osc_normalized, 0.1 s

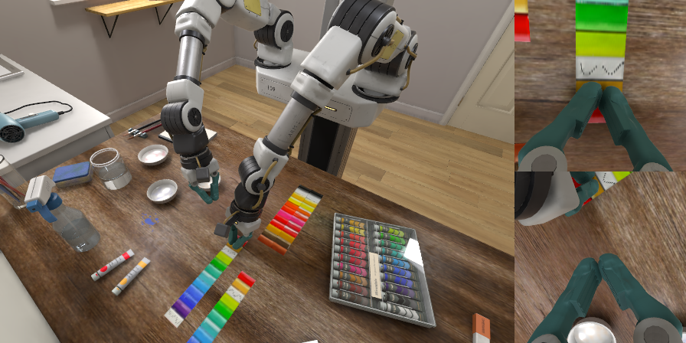R 559 2 100, 9 34 -94, 97 -25 0, 0. L 577 90 15, 34 -6 -94, -17 -99 0, 0. Camera 790 324 552, -56 -44 -70, -62 79 0

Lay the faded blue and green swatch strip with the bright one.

[0.000, 0.000, 0.000, 0.000, 0.000, 0.000, 1.00, 0.093, 0.038, 0.000, 0.000, 0.000, 0.000, 1.00]
